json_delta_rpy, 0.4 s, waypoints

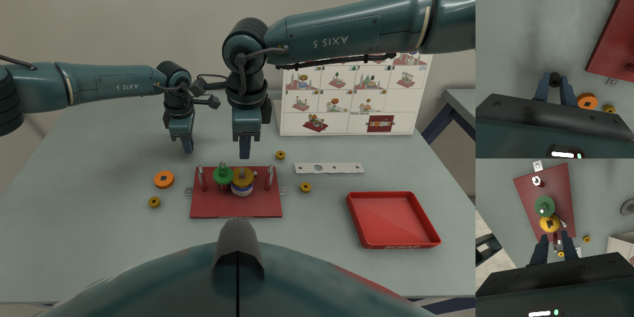R 437 -14 155, 0 0 -100, 100 1 0, 26. L 556 139 35, 0 0 -100, -100 -2 0, 21. Base. Head 0 50. Camera 107 0 511, 64 0 -77, 0 -100 0

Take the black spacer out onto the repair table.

{"right": {"position": {"x": -13.0, "y": 47.3, "z": -19.1}, "rotation": {"roll": 0.2, "pitch": 0.0, "yaw": 0.0}}, "left": {"position": {"x": 0.3, "y": -0.1, "z": 0.5}, "rotation": {"roll": 0.0, "pitch": -0.2, "yaw": 0.0}, "grip": 0.10}}
